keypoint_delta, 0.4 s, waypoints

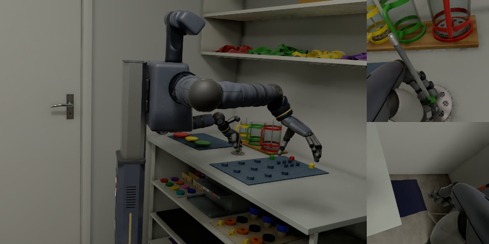R 400 324 1235, 0 100 0, 96 0 -29, 96, tips 15 -12 123, 21 106 124, 4 106 125, -13 107 122, -28 104 102. L 339 536 2106, 30 93 -18, -54 1 -84, 8, tips 16 -35 124, 24 -57 125, 5 -59 125, -10 -43 56, -22 -42 51. Base. Camera 565, 1 19 98, 100 -5 0

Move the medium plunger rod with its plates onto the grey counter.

R500500500 L498497496505501500505501517t500505500i500495500m500496500r500500500l500500500 B500500500
